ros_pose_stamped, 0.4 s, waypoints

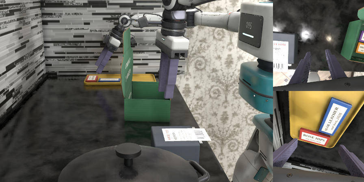R 691 -501 946, 51 2 -86, -14 99 -5, 116. L 435 170 1022, 8 -10 -99, 25 -96 11, 40. Base. Camera 539 1078 1291, -2 -96 -28, -100 2 0
right_pose: {position: {x: 0.6911, y: -0.5006, z: 0.9462}, orientation: {x: -0.073, y: 0.961, z: -0.008, w: 0.265}}
right_gripper: {position: 0.1164}
left_pose: {position: {x: 0.4351, y: 0.1699, z: 1.0222}, orientation: {x: 0.990, y: 0.129, z: 0.031, w: 0.053}}
left_gripper: {position: 0.0404}
base: {forward: 0.0000, left: 0.0000, turn_left: 0.000}

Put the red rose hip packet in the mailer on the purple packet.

right_pose: {position: {x: 0.7182, y: -0.5166, z: 0.9361}, orientation: {x: -0.004, y: 0.961, z: -0.002, w: 0.276}}
left_pose: {position: {x: 0.4351, y: 0.1699, z: 1.0221}, orientation: {x: 0.990, y: 0.129, z: 0.031, w: 0.053}}
